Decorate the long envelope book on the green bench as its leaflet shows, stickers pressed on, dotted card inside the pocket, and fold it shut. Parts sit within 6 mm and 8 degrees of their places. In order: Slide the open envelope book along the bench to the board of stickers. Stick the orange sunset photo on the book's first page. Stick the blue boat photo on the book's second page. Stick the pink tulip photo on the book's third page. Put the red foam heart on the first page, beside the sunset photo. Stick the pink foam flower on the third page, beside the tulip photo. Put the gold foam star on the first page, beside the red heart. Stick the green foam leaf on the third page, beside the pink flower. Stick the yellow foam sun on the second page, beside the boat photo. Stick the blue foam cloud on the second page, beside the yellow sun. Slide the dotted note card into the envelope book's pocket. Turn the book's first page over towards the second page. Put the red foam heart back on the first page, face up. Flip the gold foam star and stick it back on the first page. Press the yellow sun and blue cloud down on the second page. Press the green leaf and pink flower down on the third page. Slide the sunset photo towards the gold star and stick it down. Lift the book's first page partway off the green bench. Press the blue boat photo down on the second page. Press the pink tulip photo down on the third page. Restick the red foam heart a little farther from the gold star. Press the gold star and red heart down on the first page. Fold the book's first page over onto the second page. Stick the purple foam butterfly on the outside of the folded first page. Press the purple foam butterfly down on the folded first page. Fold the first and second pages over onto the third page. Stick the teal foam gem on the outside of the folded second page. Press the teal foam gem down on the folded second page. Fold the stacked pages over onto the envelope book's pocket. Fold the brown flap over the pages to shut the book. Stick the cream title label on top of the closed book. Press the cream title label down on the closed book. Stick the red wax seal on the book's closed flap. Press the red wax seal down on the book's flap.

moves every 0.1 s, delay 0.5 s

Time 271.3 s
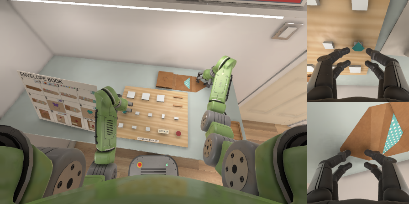C560 R586663388494592538406482528032t519476647i518524647m482524647r482476646e565621293 L455659332505595531401500514038t518527646i518473646m482473646r482527646e449634243 E500560

Lt500496500m500505500r500496500
Lt500496500i500505500m500504500r500496500
Lt500496500i500504500m500504500r500496500
Lt500496500i500504500m500504500r500496500
Lt500496500i500504500m500504500r500496500
Lt500496500i500504500m500504500r500496500
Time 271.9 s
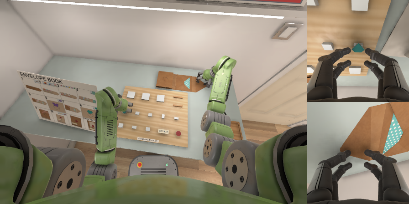C560 R586663388494592538406482528032t518476646i518524647m482524647r482476646e565621293 L455660332504595531401500514032t518524646i518476646m482476646r482524646e449634243 E500560

Lt500496500i500504500m500504500r500496500
Rt500499501 Lt500496500i500499500m500504500r500496500
Lt500501500m500504500r500496500
Lt500501500m500504500r500496500
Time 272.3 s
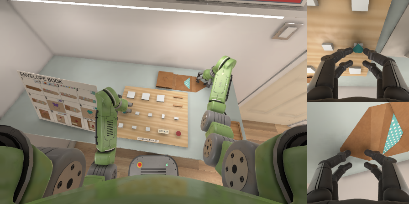C560 R586663388494592538406482528032t518476646i518524647m482524647r482476646e565621293 L455660331504595531401500514021t518518646i518481646m482481646r482520646e449634242 E500560

Lm500504500r500496500
R499503499 Lt500495499i500506499m500503499r500497499
L499499500t500492497i500511496m500507496r500493496
Lt500491497i500511496m500507496r500493496
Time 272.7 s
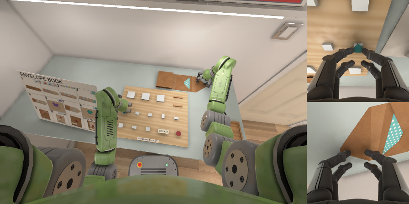C560 R586663388494592538406482528032t518476646i518524647m482524647r482476646e565621293 L455660331504595531401500514017t518516647i518482647m482485646r482516646e449634242 E500560

L500499500t500493497i500510496m500504498r500496498
L500498499i500510497
L500497499
L500496500
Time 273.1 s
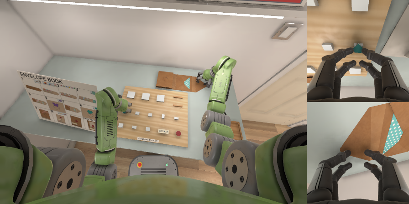C560 R586663388494592538406482528032t518476647i518524647m482524647r482476646e565621293 L455660332504595531401500514018t518516647i518482647m482489646r482511646e449634243 E500560

L501489501
L504483504t500492497i500511496m500502499r500498499
L517486516
L530492530m500503499r500497499
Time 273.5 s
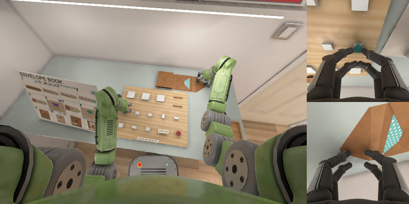C560 R586663388494592538406483528032t518476647i518524647m482524647r482476646e565621293 L455659332504595531401500514017t518515647i518482647m482493644r482507644e449634243 E500560

L536496538500501500500
Rt501499500 L538498538
L538498538
L538498538
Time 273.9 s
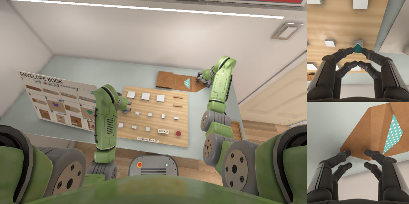C560 R586663388494592538406483528032t518476647i518524647m482524647r482476646e565621293 L455655332504595531401500514017t518515646i518482647m482493644r482507644e449632245 E500560

L539498538
L538498538
L538498538
L538498538501501499500
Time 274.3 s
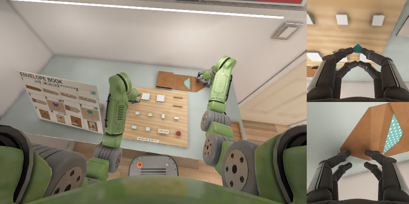C560 R586663388494592538406483529032t518476647i518524647m482524647r482476646e565621293 L469653347504595531401500514017t518515646i518482647m482493644r482507644e453631261 E500560

L538498538
Rt500498501 L538498538
L537498538
L537499537502501499500
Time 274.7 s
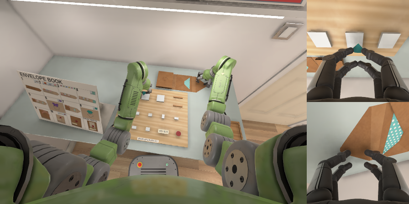C560 R586663388494592538406483528032t519476646i518524647m482524647r482476646e565621293 L486653363504595530401499514017t518515646i518482647m482493644r482507644e461626278 E500560

L536499536
L532501533
Rt500498501 L522508523
L511514511
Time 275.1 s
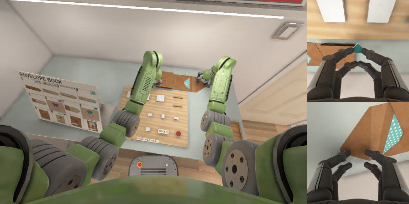C560 R586663388494592538406483528032t519476646i518524647m482524647r482476646e565621293 L502652379504595530401499515017t518515646i518482647m482493644r482507644e470617293 E500560

L503511503
hold
L498501499
hold
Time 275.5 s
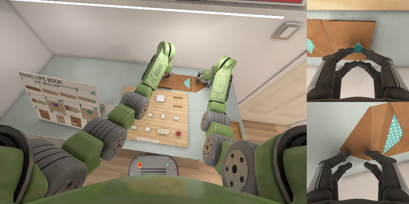C560 R586663388494592538406482529032t518476646i518524647m482524647r482476646e564621292 L517652395504595530401499516017t518515646i518482647m482493644r482507644e480602307 E500560

hold
hold
hold
L498499500
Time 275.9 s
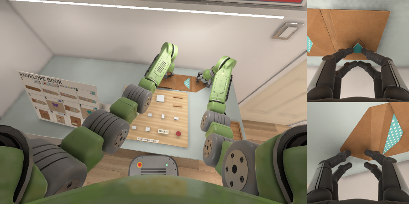C560 R586663388494592538406482529032t518476646i518524647m482524647r482476646e564621292 L521656398505595531401500516017t518515646i518482647m482493644r482507644e482598309 E500560

hold
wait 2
L499504497500499500500
L498508496
L498509497
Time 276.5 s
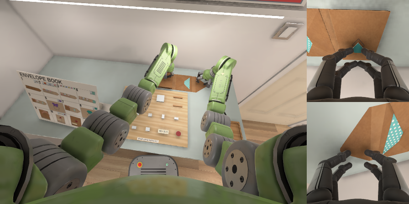C560 R586663388494592538406482529032t518476647i518524647m482524647r482476646e565621292 L520656398505595531401500516017t518515646i518482647m482493644r482507644e482598309 E500560

L498507499
L498506499
L499506499
hold
hold
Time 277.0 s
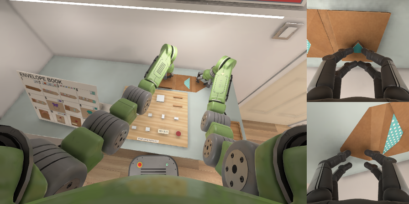C560 R586663388494592538406482529032t518476646i518524647m482524647r482476646e565621292 L520658397505595531401500515017t518515646i518482647m482493644r482507644e482599309 E500560

hold
hold
hold
L499504498t500494498i500509497m500501500r500499500
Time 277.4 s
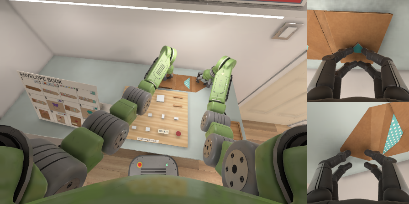C560 R586663388494592538406482528032t518476647i518524647m482524647r482476646e565621293 L520660398505595532401500515017t518515646i518482647m482493644r482507644e482599309 E500560

L499503498t500501500i500502499m500492502r500508502
Rt501497501 L499502499t500510500i500493500m500482503r500518503
L498500499t500513500i500490500m500480502r500520502
L498497498t500514500i500488500
L498493498500499501500t500510500i500490500
L492491500501499503500t500502500i500497500
L486492502501499506500t500499500
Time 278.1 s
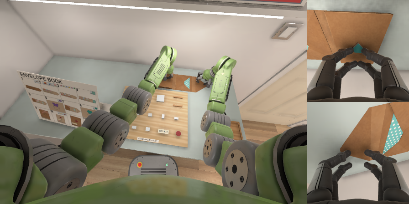C560 R586663388494592538406482528032t518476647i518524647m482524647r482476646e565621293 L520660398505595532401500515018t518516646i518482646m482490645r482510645e482599309 E500560

L485499502501499507500t500497500i500502500
L488504501500499505500
L492508499500499503500
L496507499
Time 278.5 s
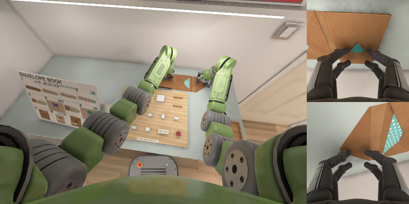C560 R586663388494592538406482528032t519476647i518524647m482524647r482476646e565621292 L519659397503595532401499514044t518531646i518470646m482473646r482527646e482600308 E500560

Rt500498501
L498506499
Li500500501
hold
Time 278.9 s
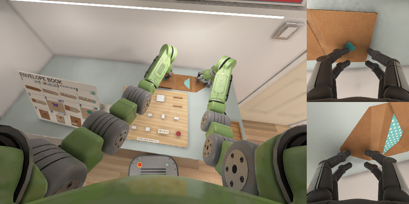C560 R586663388494592538406482528032t519476647i518524647m482524647r482476646e565621292 L514659398496595532401491513041t518528646i518471646m482472646r482528646e482599309 E500560

Li500499502
hold
hold
L497502498i500499502
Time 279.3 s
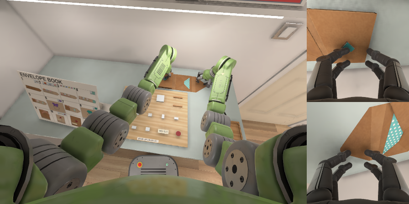C560 R586663388494592538406482528032t518476647i518524647m482524647r482476646e564621293 L514659399495594533401491513040t518528646i518472645m482472646r482528646e482599309 E500560

L497499498
Rt500497501 L495498496500499498500i500499502
L493496493501498494500
L490496490501497488500
L489497489501497484500i500501499
L488499489500496483500
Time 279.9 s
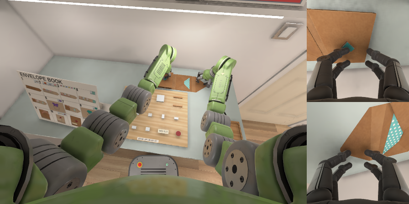C560 R586663388494592538406482528032t518476647i518524647m482524647r482476646e565621293 L513659399495595532401491513041t518528646i518471647m482472646r482528646e482599309 E500560

Rt501497500 L488500489500496484500
L491503491500497488500i500500499
L494506494500498492500
L497510497
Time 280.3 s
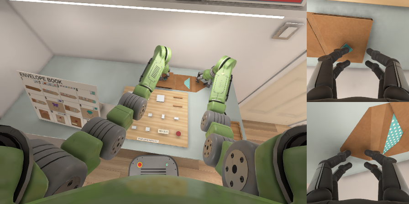C560 R586663388494592538406482529032t518476647i518524647m482524647r482476646e565621293 L510657395509594533401506509041t518528646i518471648m482472646r482528646e475609304 E500560

Rt500498501 L499512498
L499508499
hold
hold
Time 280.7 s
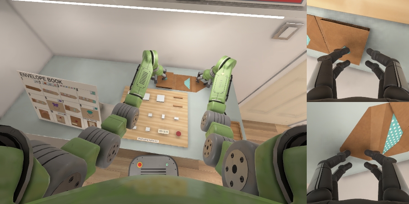C560 R586663388494592538406482528033t519476646i518524647m482524647r482476646e565621292 L507658392524591534403524504040t518528646i518472647m482472646r482528646e468617298 E500560

hold
Rt500498502
L500500499i500501500
L502500499500501500500
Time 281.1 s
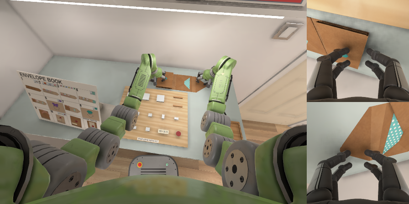C560 R586663388494592538406482528032t518476646i518524647m482524647r482476646e565621292 L507662391524591534403525504040t518528646i518472646m482472646r482528646e467618297 E500560

L504500498
L506500498500501500500
L506500498
hold
L501499498
L501496498i500501500m500501500r500499500
Rt501498500 L502490499501500500500t500495499i500506499m500506499r500494499
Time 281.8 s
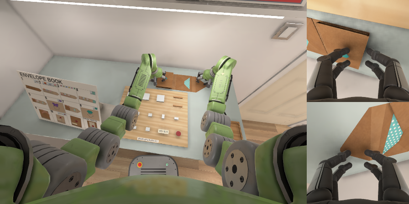C560 R586663388494592538406482529032t518476647i518524647m482524647r482476646e565621293 L508662391525591534403525505039t518528646i518473646m482472646r482528646e468617298 E500560

L503484499502500500500t500492499i500510498m500510498r500490498
L505479498503500500500t500498500i500498500m500498500r500501500
L508474497504500500500i500495501m500495501r500505501
L512470497505500500500
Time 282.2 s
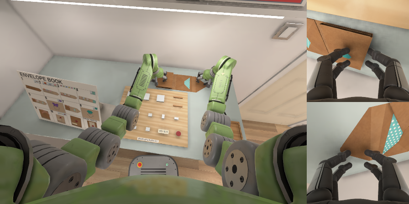C560 R586663388494592538406482529032t518476647i518524647m482524647r482476646e565621293 L510662391525591534403525505041t518529646i518473646m482472646r482528646e468617298 E500560

L516470496504500500500t501498500
L518471495504500500500
L521473495504500500500
Rt500499501 L524476495503500499500t500496499
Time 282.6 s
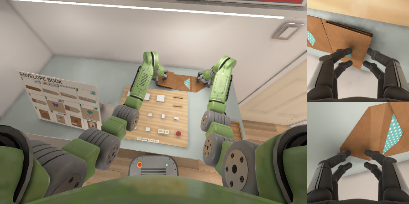C560 R586663388494592538406483528033t519475647i518524647m482524647r482476646e565621292 L511655390525590537403524506036t518529647i518477646m482477645r482523645e470617297 E500560

L527479494502500499500
L529483494
L531486494
L532489494t500496500
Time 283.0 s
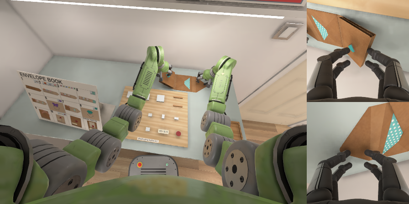C560 R586663388494592538406482528033t519476646i518524647m482524647r482476646e565621292 L518642389524587542403523508041t519530647i518473646m482472646r482528646e473615296 E500560

Rt501500500 L533493494
L533497494t501499500
L533501494t501501501
Rt500499501 L532504494t501503501
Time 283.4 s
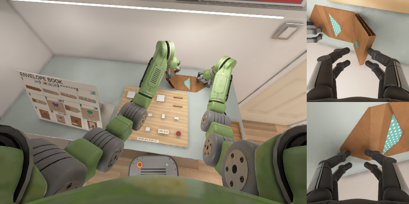C560 R586663388494592538406483528033t518475647i518524647m482524647r482476646e565621293 L528634387525586545403523509040t518529646i518473646m482472646r482528646e478611297 E500560

L531508493t500504501
L530511493t500505501
L527515494t500505501
L524518495t500506501
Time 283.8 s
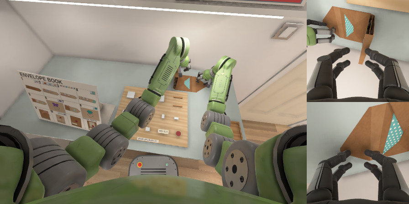C560 R586663388494592538406482528032t519477646i518524647m482524647r482476646e565621293 L541630385524586544403523508035t518524646i518473646m482472646r482528646e486606298 E500560

Rt500498501 L517521497499500500500
L511524498497500500500t500506501
L502527500497500499500t500507501
Rt500496501 L496527501497500499500t500504501
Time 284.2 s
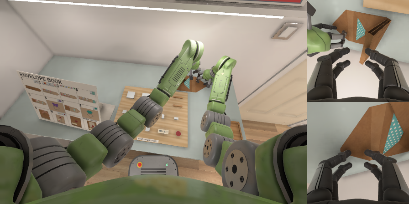C560 R586663388494592538406482528032t518477647i518524647m482524647r482476646e564621293 L556633382525586544403523508037t519525646i518473646m482472646r482528646e494601298 E500560

L492524502497500499500t500499500
Rt500495501 L491520501497500500500t500497500
L494512500
L497503500
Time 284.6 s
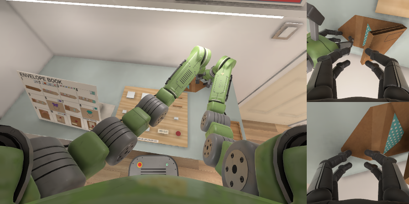C560 R586663388494592538406482528030t518478646i518524647m482524647r482476646e564621293 L563641381524587543403523508038t518527646i518473646m482472646r482528646e497599298 E500560

hold
Rt501495501
L498500499
R499499499 L490500500499501504500
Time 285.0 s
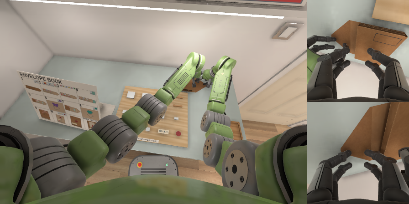C560 R586663388494592538406482529031t518477646i518524647m482524647r482476646e564621292 L561651382525589538403524506041t518529647i518473646m482472646r482528646e496600299 E500560

R500495498 L480500501499501508500
R501486498 L469499501500501513500
R503479498t500499500 L461500501499501517500
R509489498501499500500t499503500 L458500501499501518500
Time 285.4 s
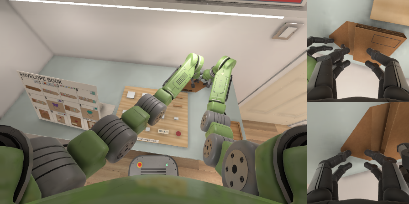C560 R586663388494592538406482528031t519477646i518524647m482524647r482476646e564621292 L561652382525589538403524507040t518528647i518473646m482472646r482528646e495601299 E500560

R515505497 L460501502499501518500
R511515498500499501500 L468505501499501514500
R504515499 L479507501500501510500
R499509499 L488511499
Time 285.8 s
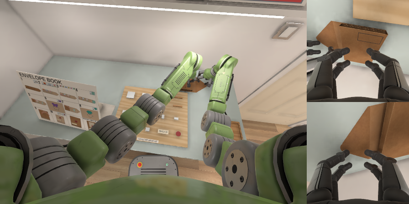C560 R586660387494592538406482529036t519473647i518524647m482524647r482476646e564621292 L551653382513592537401510508040t518528647i518472646m482472646r482528646e494601299 E500560

L495511499
R498502498t500499500 L498508499
Rt501499500
hold
